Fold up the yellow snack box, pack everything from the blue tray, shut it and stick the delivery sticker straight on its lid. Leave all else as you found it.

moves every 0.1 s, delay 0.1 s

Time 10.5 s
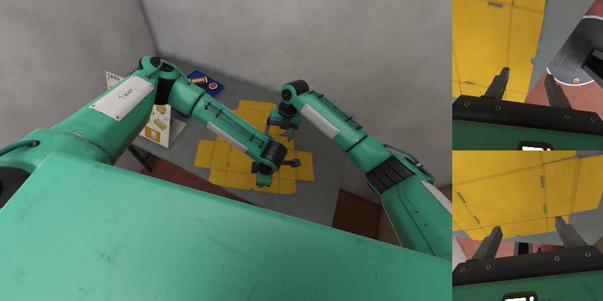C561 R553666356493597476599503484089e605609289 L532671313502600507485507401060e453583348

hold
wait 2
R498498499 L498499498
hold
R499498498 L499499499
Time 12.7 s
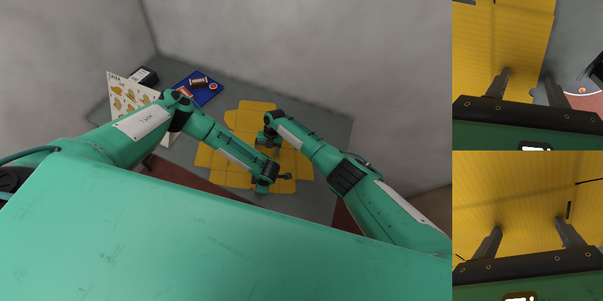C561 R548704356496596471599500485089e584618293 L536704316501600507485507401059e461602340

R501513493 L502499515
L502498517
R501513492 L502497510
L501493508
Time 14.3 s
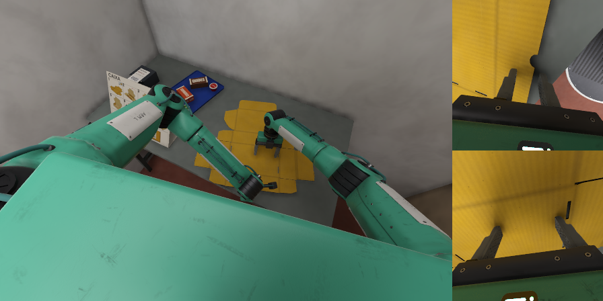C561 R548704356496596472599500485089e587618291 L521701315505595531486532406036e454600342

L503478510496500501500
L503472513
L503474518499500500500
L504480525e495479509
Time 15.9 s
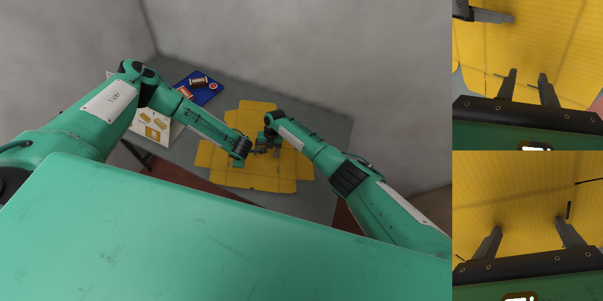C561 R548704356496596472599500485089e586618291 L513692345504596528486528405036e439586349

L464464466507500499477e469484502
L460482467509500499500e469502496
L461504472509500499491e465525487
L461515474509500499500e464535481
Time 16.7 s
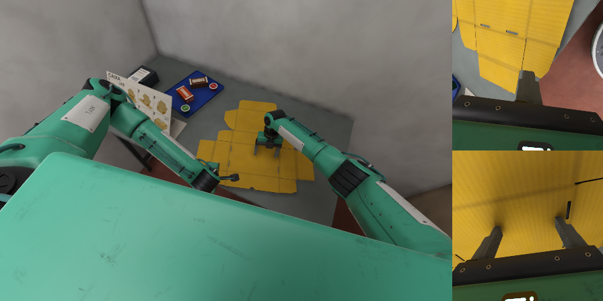C561 R548704356496596472599500485089e586618292 L487686324507588546487547413000e414594342

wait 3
L501500500
hold
hold
L501500500
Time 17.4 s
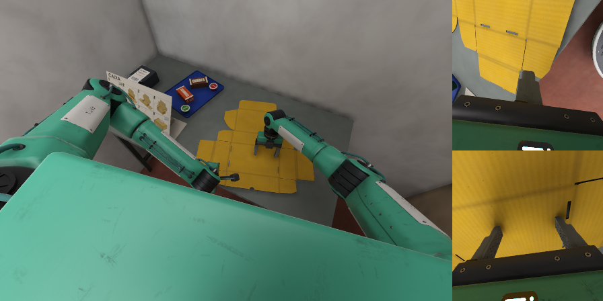C561 R548704356496596472599500485089e586618292 L487686324507588546487547413000e413594341

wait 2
L518502493501500500510
L535504485502500500518
L544505481e546523498
L544505482501499500509e545520497
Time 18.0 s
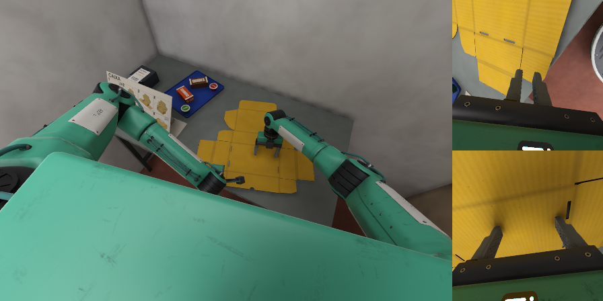C561 R548704356496596472599500485089e586618291 L494687321507588547487548413018e421599341

L543506483e544519494
L542509484501500499509e542519491
L540517490e538518489
L534524495501500500500
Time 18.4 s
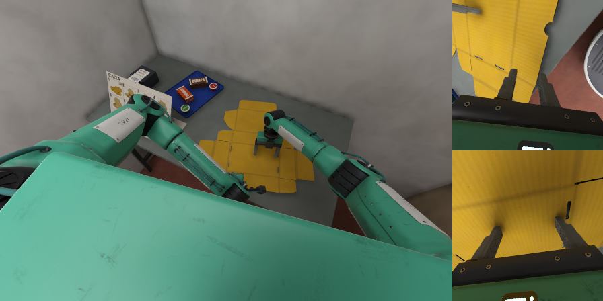C561 R548704356496596472599500485089e586618292 L511690314507587549488549414036e439607338

L520523500
L507517502
L501509507
L501503511
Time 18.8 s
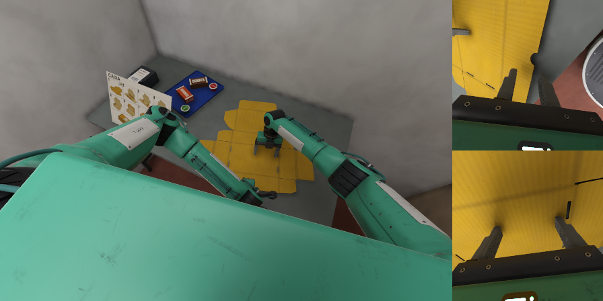C561 R548704356496596472599500485089e585618292 L521699314507587550488550414036e448613334

L502500511
L502499507
L501494505
L501489505
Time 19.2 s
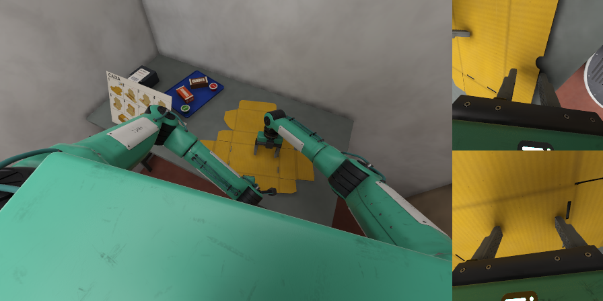C561 R548704356496596472599500485089e586618292 L521700317507587549488550414036e447612335

L501484507e499489508
L501482510e498486509
L502480515497500500500e494483511
L503480520493500501500e490479513
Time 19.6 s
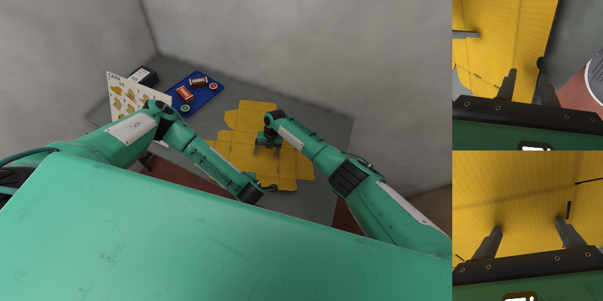C561 R548704356496596472599500485089e586618292 L522695319507587549488549414037e447608337

L504485528488500502500e488477514
L503492534486500502500e487477513
L496497537489500501500
L488501538493500501500
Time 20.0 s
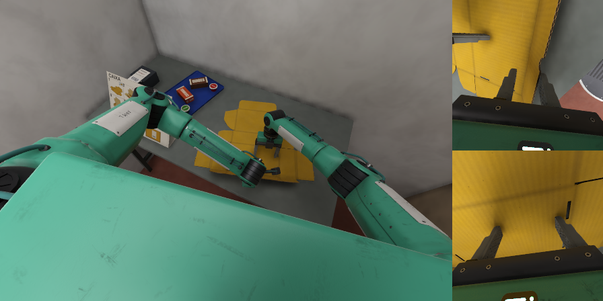C561 R548704356496596473599500485089e585618292 L523689328505594534486534407037e442600343

L484507537
L483512536
L485517528
L490517520
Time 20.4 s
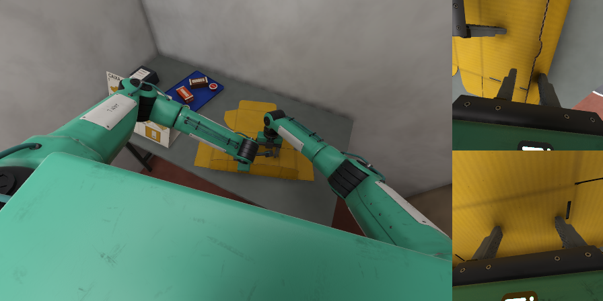C561 R548704356496596472599500485089e585618292 L518691342504596527486527405036e435596345

L494511511
L495503504
L491491495
L485478485502500501484e485487505
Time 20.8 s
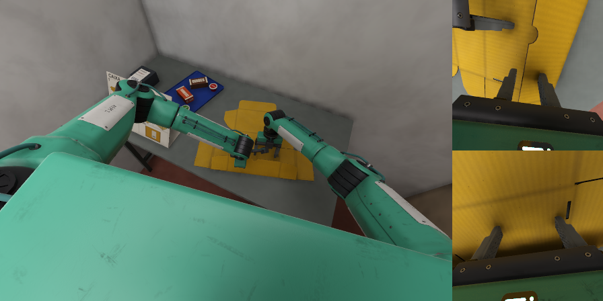C561 R548704356496596473599500485089e585618292 L516695347505596527486527405036e433597344

L473465474505500500500
L463463467508500499482
L458480467509500499500
L460503471509500499490
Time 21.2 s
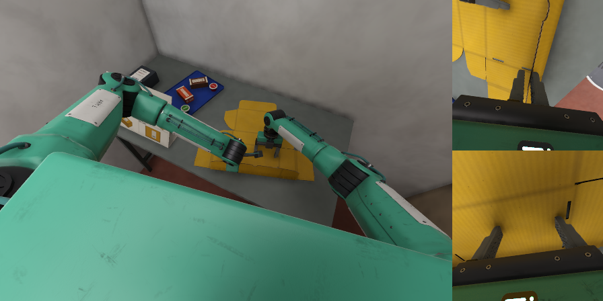C561 R548704356496596472599500485089e586618291 L505683337505594533487533407010e423591345

L461515474510500499500e476514487
L465515476509500499500
L478509484
L492503494502500500500
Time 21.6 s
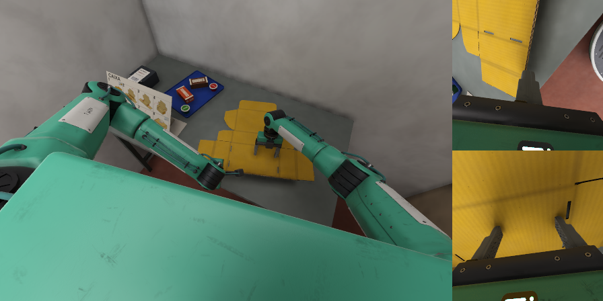C561 R548704356496596472599500485089e586618291 L489686326507589545487546412000e412596340

L500500500
hold
hold
hold
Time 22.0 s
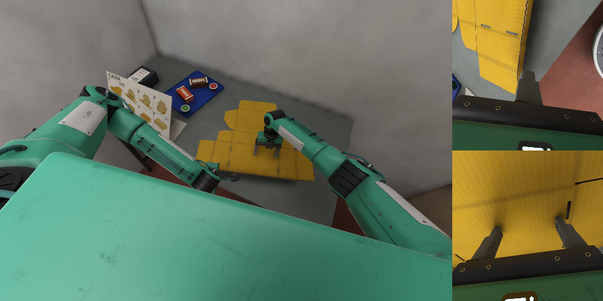C561 R548704356496596472599500485089e586618292 L487687324507588547487547413000e410597339

R501513493 L501514505
R501513494 L502528510
L502534512
L502530514499500500500e508508498
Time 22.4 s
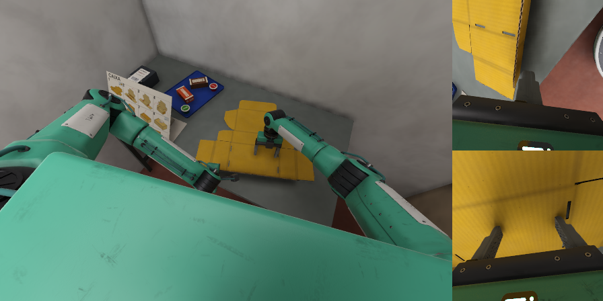C561 R548704356496596472599500485089e586618292 L487694327507588547487547413000e411600338

L502518525496500501500e505494505
L504505537493500501500e503482511
L510496537491500501500
L517492530490500501500
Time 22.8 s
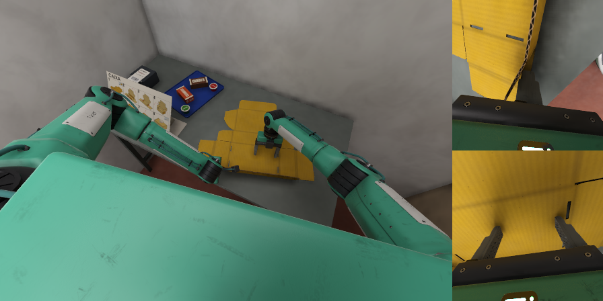C561 R548704356496596472599500485089e585618292 L488701339506591541487541410000e413598339

L524489520489500502500
L528488512489500502500
L530488501488500502500
L529491492489500502500
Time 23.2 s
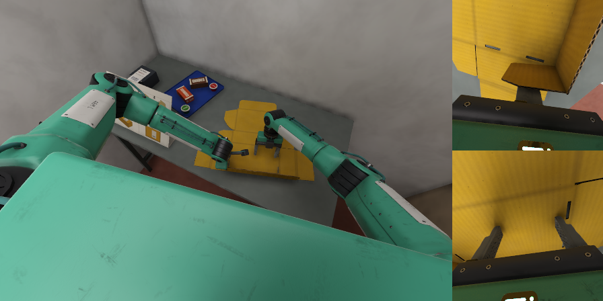C561 R548704356496596472599500485089e586618292 L498697346504597526486526404000e420591344

L526497486491500501500e525500504
L522502483494500501500e522503502
L515507482495500501500
L511510483495500500500
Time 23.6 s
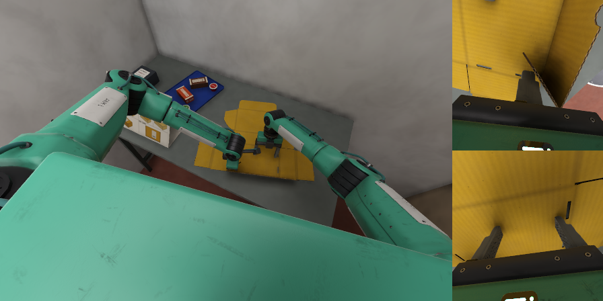C561 R548704356496596472599500485089e585618292 L508696340502599514486514402000e429591346

L505507490497500500500
R501513494500499501500 L503500498
R501513495505499500500 L508483512
R502513495510499499500 L512465524500498500512
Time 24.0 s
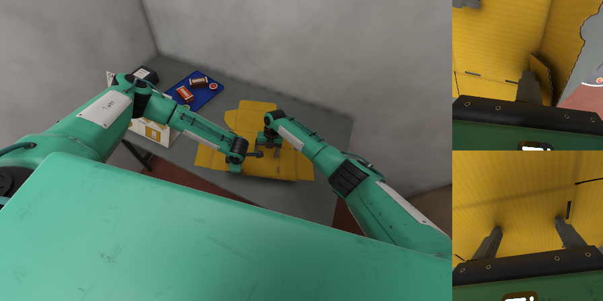C561 R548704356496596473599500485089e586618292 L510697337502599510486511402000e432593345

R502513495512499499500 L503451525498483499500e488473509
R502513496513499499500e517507485 L488450523496467497518e473476505
R502513496513499499500 L475466533496459496500e465486499
R502512497512499499500 L469489544496457497512e467497495
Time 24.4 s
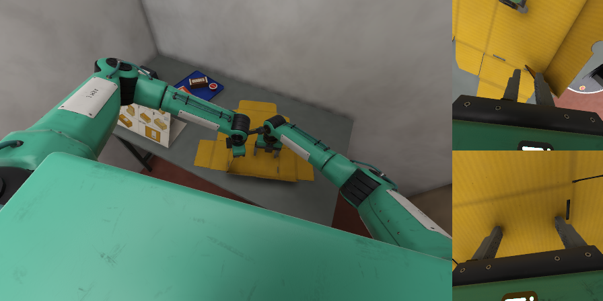C561 R547705356499600492599500485089e593621286 L509678348501600508517508402024e427584349

R502512497512499499500 L467510550495457497500e474507492
R502512497512499499500 L470520552495457497512e482512491
R502512497 L474528550496457497500e493517492
L479535548496458497512e503523492
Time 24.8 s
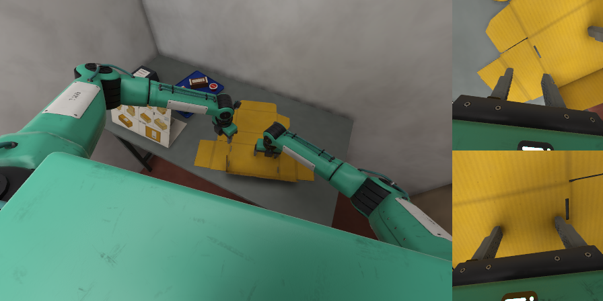C561 R548705356502599510599500485089e600623280 L496682369502600502572500431048e416585346

R502512497500499501500 L489544542496458496500e516530492
L498548533497461497500e527532492
L503538518498475498500
L503522506500491499500
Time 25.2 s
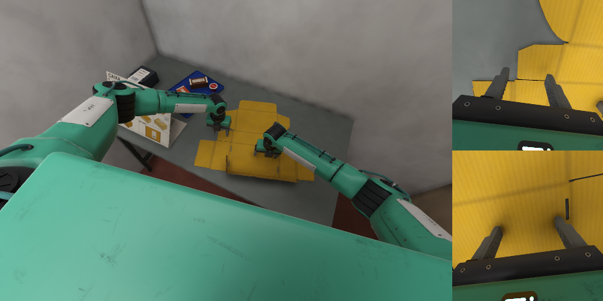C561 R548705355502599510599500485089e601623279 L492700385506600498598494482060e421596342

L502509500501499500500
hold
hold
L501501500
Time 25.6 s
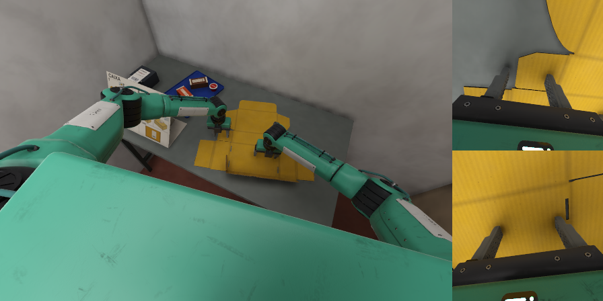C561 R548705356502599510599500485089e601623279 L492704386507600499599493486060e424600341

hold
hold
L501503499
L501506499
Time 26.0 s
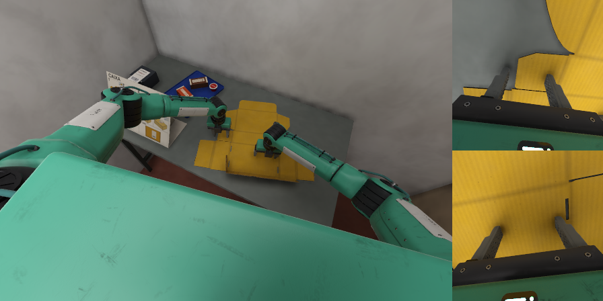C561 R548705356502599510599500485089e601623279 L492704386507600499599493485060e424600341

hold
hold
L509502498
L517499497
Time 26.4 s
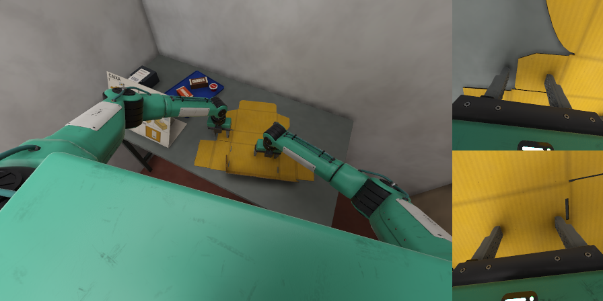C561 R548705356502599510599500485089e601623280 L493705386505600499599495485060e425601341

L518498497
L509498499
L508494498
L508490498
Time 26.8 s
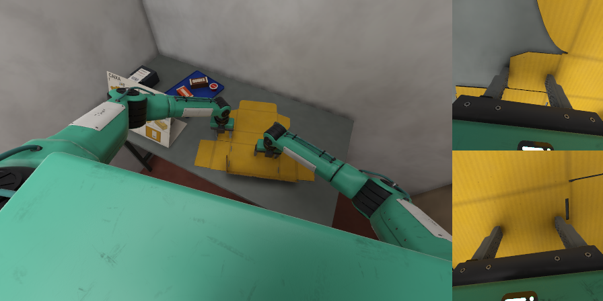C561 R548704356502599510599500485089e602623279 L496704385505600499599495486061e428601341

L509486498500500498500
L511482498
L513480497e498489505
L513481497500500496496
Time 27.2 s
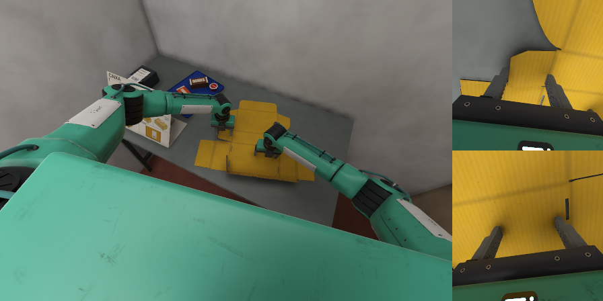C561 R548705356502599510599500485089e602623279 L497698385505600499599495486061e427598342

L499492499498501486500
L484503501496501474496
L478515502495500469500
L482518504496500470496
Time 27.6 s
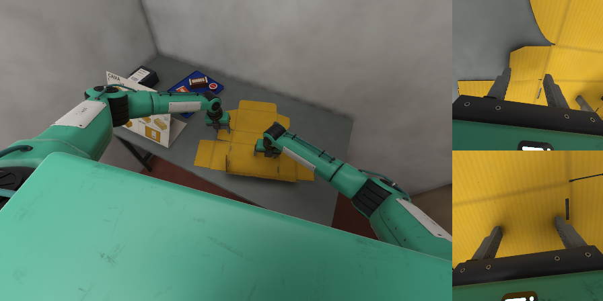C561 R547704356502599510599500485089e601623280 L494696385528596495595472486055e415598340

L496513501498500481500
L508504499500500493496
L514500498500500498500
L509500499500500500496
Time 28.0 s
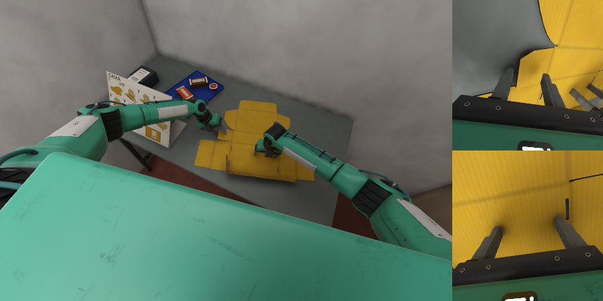C561 R548704356502599510599500485089e602623279 L493701386549587493586450487047e409607333

L504495500
L504489499500500500496
L506485499e497491505
L509483498500500501497e499489507
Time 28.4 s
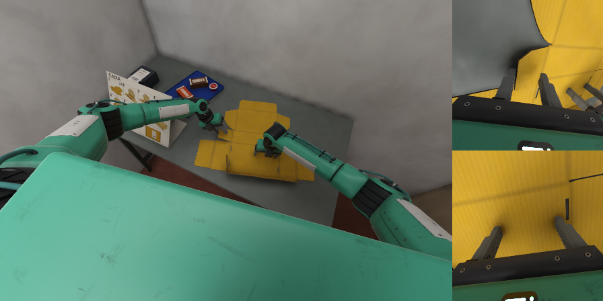C561 R548704356502599510599500485089e601623279 L495698385549587493586450487039e409606333

L513481498501500504500
L518481497501500508500
L525486497501500512500
L530492496502500516500
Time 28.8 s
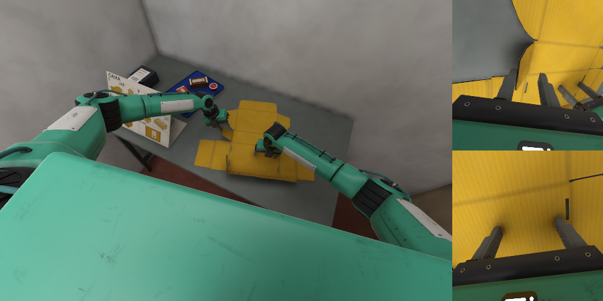C561 R548704356502599510599500485089e601623279 L501690384542590494590457487036e410601337

L532498495502500514500
L532501496502500510500
L530507496e535502505
L529511495e533507502
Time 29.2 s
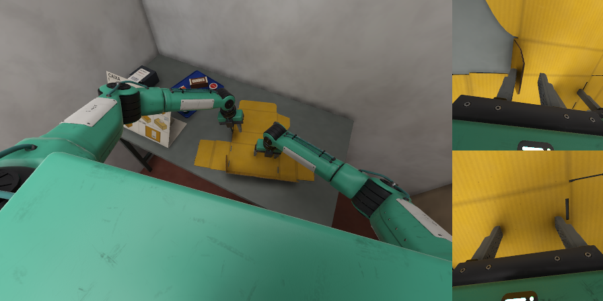C561 R548704356502599510599500485089e601623279 L513690383526597496596474486036e424597343

L525517496e529510498
L521520496
L514521498
L508519499
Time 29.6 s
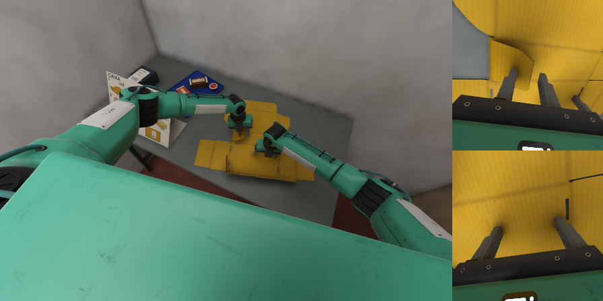C561 R548704356502599510599500485089e601623279 L523697381525597496596474486036e436600342

L504511499
L500502499
L494486501
L487473502
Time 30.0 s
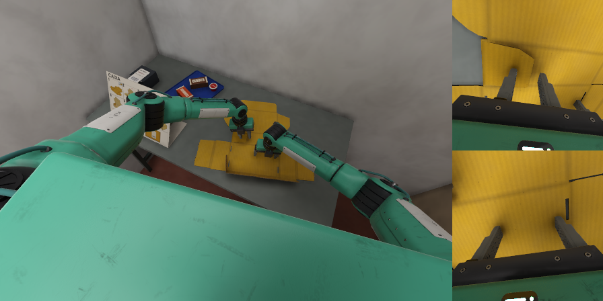C561 R548704356502599510599500485089e601623279 L524700381526597496596474486036e440604341

L478470504
L472477505499500502496
L473491511493501511500
L478504516488502521496
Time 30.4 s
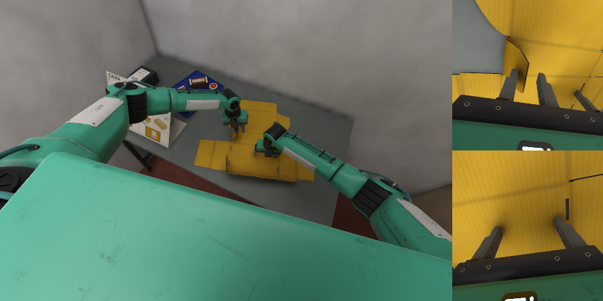C561 R548704356502599510599500485089e601623280 L514690383523597495596477486032e429598343

L485507517486502524500
L491504510490501516496
hold
L498500500500500502496
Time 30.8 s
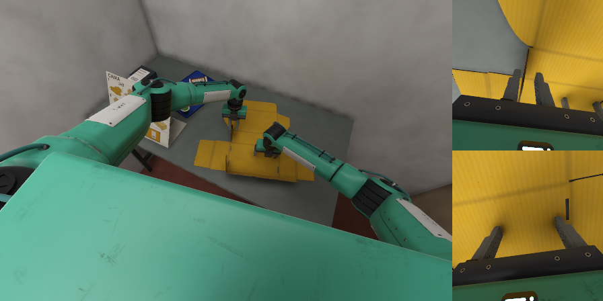C561 R547704355502599510599500485089e600623279 L508692388497598479599500486024e446596344

hold
L501500500500500500496
hold
L500500499500500500496
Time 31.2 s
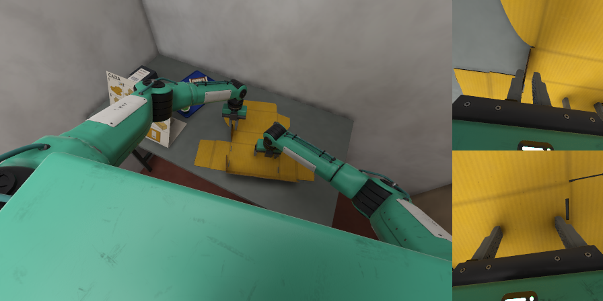C561 R548704356502599510599500485089e601623279 L508692388497598480599500486016e448596344

hold
L500500500500500500497
hold
L501499500500500500497
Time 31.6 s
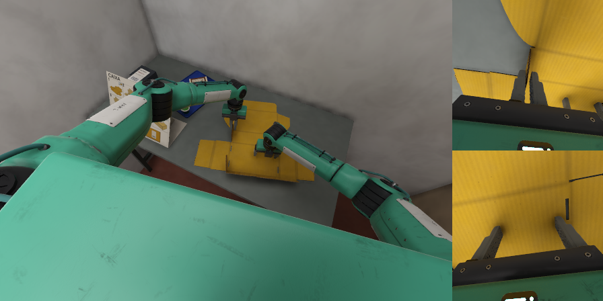C561 R548704356502599510599500485089e601623279 L508692388497598480599500486008e448596344

hold
L501499499500500500497
hold
hold
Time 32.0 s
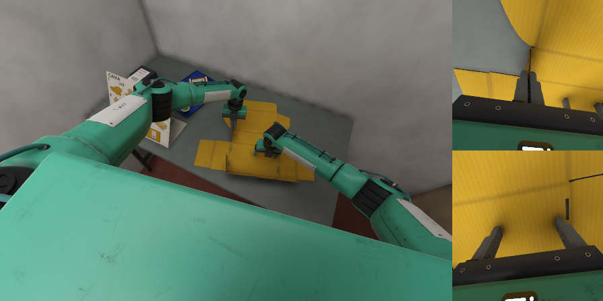C561 R548704356502599510599500485089e601623279 L508692388497598480599501486002e448596344

L500500500500500500506
Le504497501
hold
hold
hold
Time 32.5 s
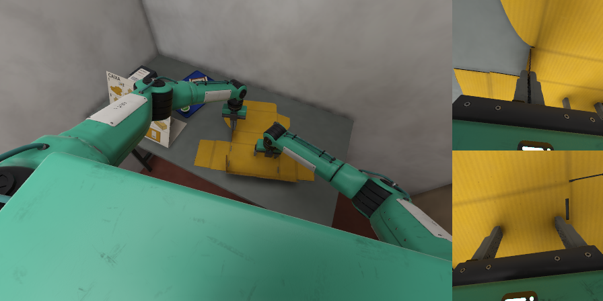C561 R548704356502599510599500485089e601623279 L508692388497598480599500486002e448595344

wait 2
L500494494505500499500
L499488486510500499500
L497485477513500498500
L496486470515500497506
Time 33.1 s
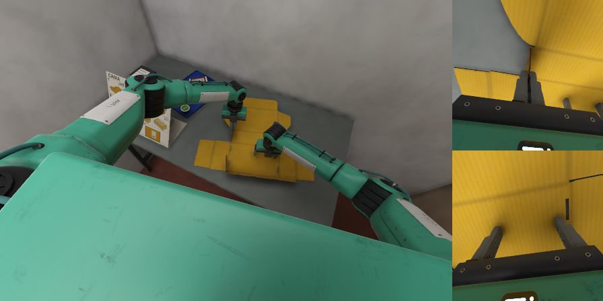C561 R547704355502599510599500485089e601622279 L507690386497599488599501486003e440593345

L496490465517501497500
L496495462518501497500
L497504462517501497500
L498511463516501498500e489510494
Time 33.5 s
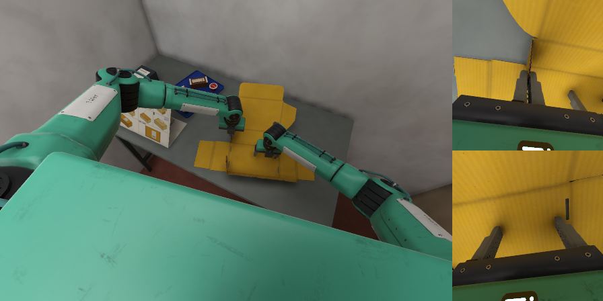C561 R548704355502600510599500486089e601622279 L505686374502599515599500487003e425589346

L499518466512501499500e497515493
L499523473505502499500e500518492
L500528484497502500500e505515494
L501531493490502501500e511511497
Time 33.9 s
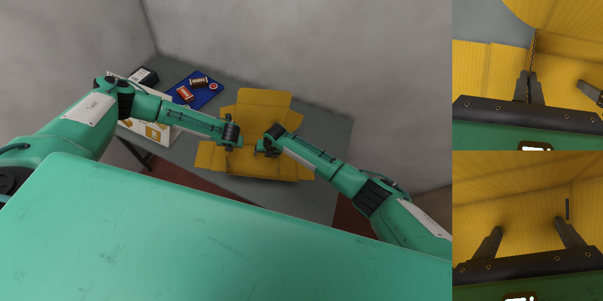C561 R548704356501599510599500487089e601623280 L504692362504594534599500487003e421594344

L502532501485501502500
L502532505484501502500
L502527505489501501500
L502519505
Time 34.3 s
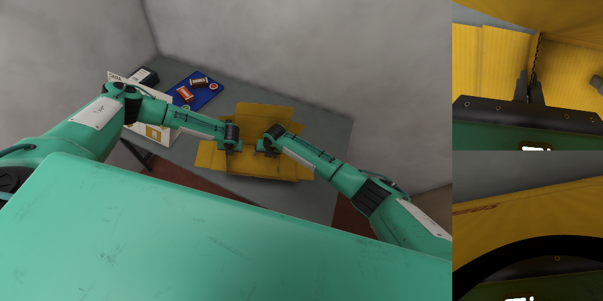C560 R548705357502599511599500486089e601623281 L504702360502598518599500487003e426598344

L501511503
hold
hold
R500485494500501501481 L499512501500501500490
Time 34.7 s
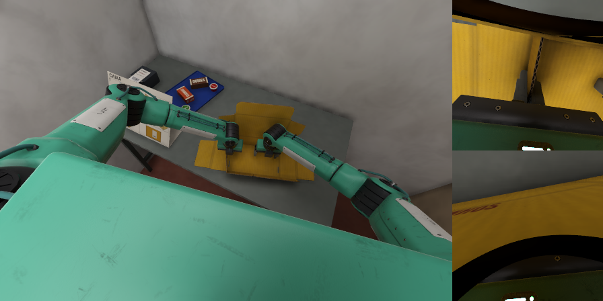C560 R548705357502599511599500486089e601623281 L504704361502599514599500487003e427599344

R499458490501501500460 L498513499
R503442486505500500461
R510446478508499499460e539486483
R519459467510500499500e544488472 L498513499
